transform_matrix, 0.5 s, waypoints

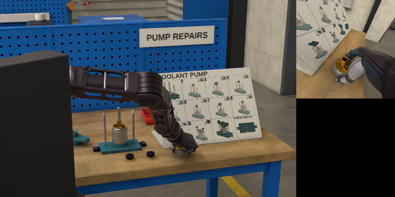R 3 -714 22, 43 -25 -87, -51 -86 0, 53, tips 12 7 104, 20 72 105, 5 72 105, -8 34 53, -18 33 47. Base. Camera -1015 493 712, 67 -68 -30, -71 -70 0
matrix: 0.745 -0.510 0.430 0.003 -0.444 -0.860 -0.251 -0.714 0.498 -0.003 -0.867 0.022; gripper: 0.053; thumb: 0.012 0.007 0.104; index: 0.020 0.072 0.105; middle: 0.005 0.072 0.105; ring: -0.008 0.034 0.053; little: -0.018 0.033 0.047
base: 0.000 0.000 0.000

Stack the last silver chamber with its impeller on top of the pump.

matrix: 0.745 -0.511 0.430 0.024 -0.444 -0.860 -0.252 -0.707 0.499 -0.003 -0.867 0.092; gripper: 0.038; thumb: 0.014 0.032 0.100; index: 0.019 0.060 0.104; middle: 0.005 0.058 0.102; ring: -0.008 0.034 0.049; little: -0.017 0.033 0.044
